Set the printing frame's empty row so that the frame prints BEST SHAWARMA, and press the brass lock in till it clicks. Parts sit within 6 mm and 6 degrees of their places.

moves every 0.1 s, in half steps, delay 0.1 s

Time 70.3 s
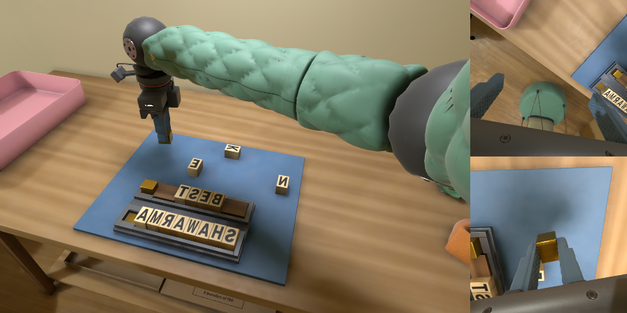C541 R460607389500600500507500600023e553538304 L392547355500600500599500516110e294497275

R485496413500510502500
R483496395500512500500
R482498389498512500500
R480498388498512500500
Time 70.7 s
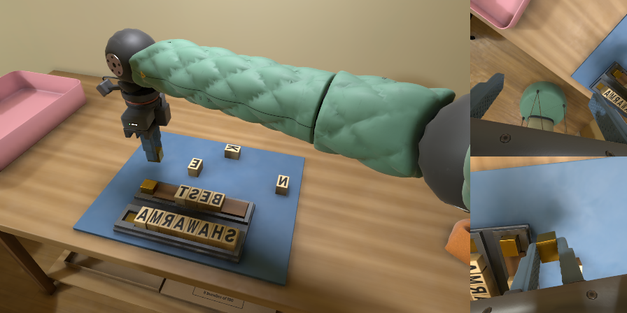C541 R457607372500600501514499599023e560541298 L392547355500600500599500516110e294497275

R480498390500512500500e511532466
R481498394500512500500
R482498406498512500500
R487500427498508500500
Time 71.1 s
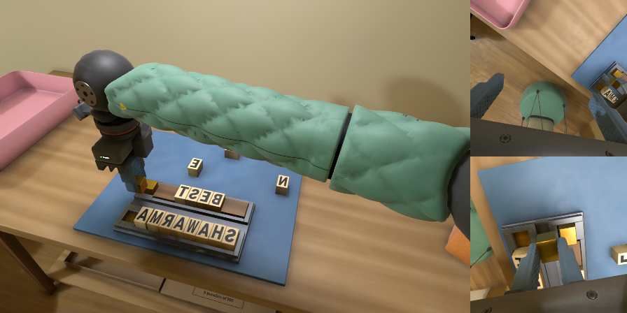C541 R453607349500600500523500597023e565546291 L392547355500600500599500516110e294497275

R491506451500506500500
R496510474
R499516490
R502518498
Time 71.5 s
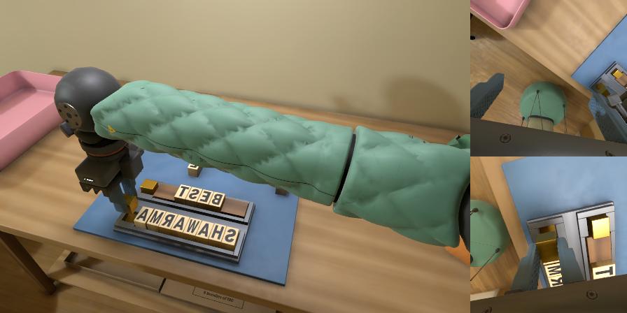C541 R452609341500600500526500596023e566549287 L392547355500600500599500516110e294497275

R504518497
R504514497
R502512498
R500510498
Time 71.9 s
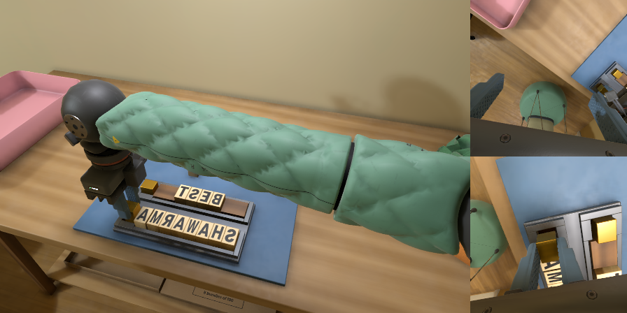C541 R452613341500600500526500596023e566551286 L392547355500600500599500516110e294497275

R500510498
R500506498
R500504498
hold
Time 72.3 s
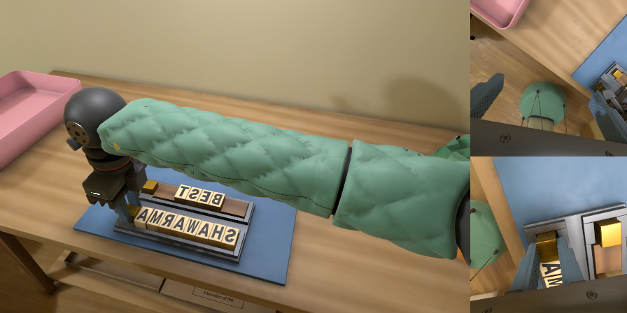C541 R452616340500600500526500596023e566551285 L392547355500600500599500516110e294497275

R502498498
hold
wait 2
R500502500
R500508500
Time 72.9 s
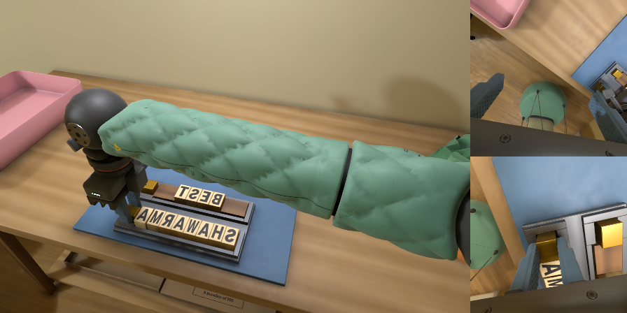C541 R452616340500600500526500597023e566551285 L392547355500600500599500516110e294497275

R502512498
R500514498
R500518498
R500522498
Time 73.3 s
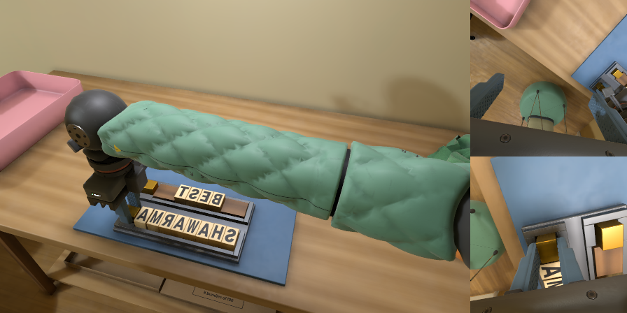C541 R452617341500600500526500596023e565552285 L392547355500600500599500516110e294497275

R502524498
R502524498
R502524498
hold
hold
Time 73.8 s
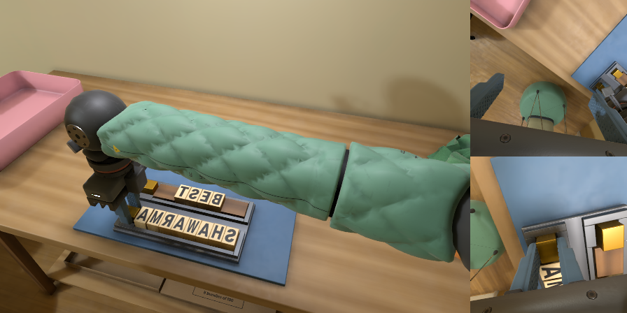C541 R452617341500600500526500596023e565552285 L392547355500600500599500516110e295497275

R502516498
R502510498
R502502498
R502496498
R500494498
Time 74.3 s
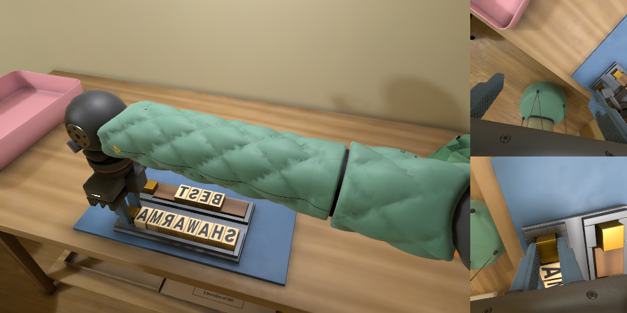C541 R452617341500600500526500596023e565552285 L392547356500600500599500516110e294497275

hold
hold
hold
R500494498500500500511
hold
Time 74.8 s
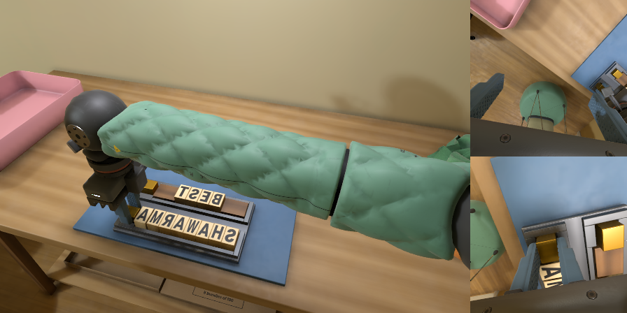C541 R452617341500600500526500596023e565552285 L392547355500600500599500516110e294497275

hold
R502498498
R502498498
R502486498
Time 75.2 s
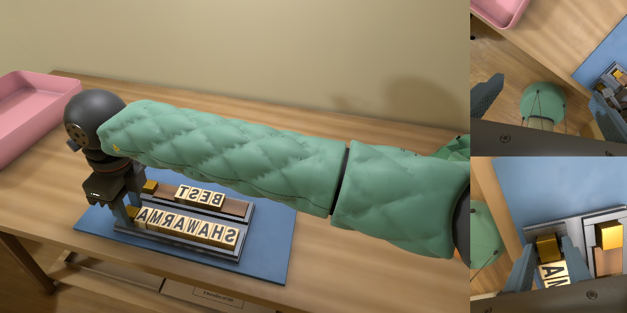C541 R452616341500600500526500596034e565551285 L392547355500600500599500516110e294497275

R502472498
R502450498
R506432499500500500503
R523420503
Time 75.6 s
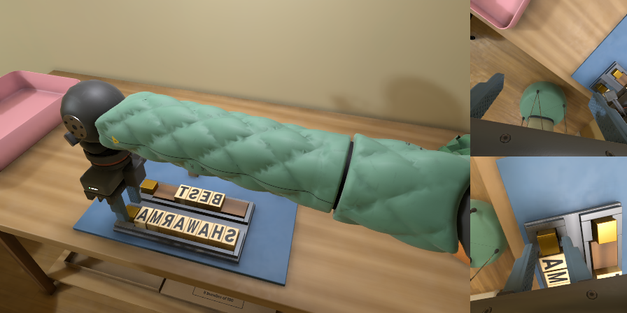C541 R452611341500600500526500596034e567550286 L392547355500600500599500516110e294497275

R543420504500500500535e529472506
R566418509
R578422509500500500540
R582428510500500500534
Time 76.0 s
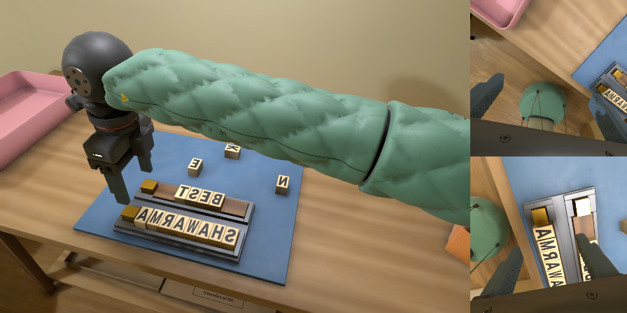C541 R460595342500600500526500597072e574543287 L392547355500600500599500515110e294497275

R574440509498500500517
R551458507
R529476502
R512488500
